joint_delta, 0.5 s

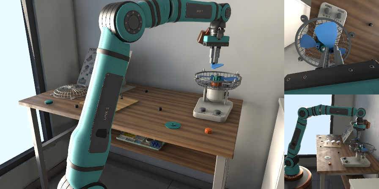R joints 42 14 76 0 90 -55, 605 -493 263, -1 1 -100, -22 98 1, 13. Base. Camera -497 -293 441, 94 14 -32, 14 -99 0

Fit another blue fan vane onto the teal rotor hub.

R519527490497480517487 B500500500
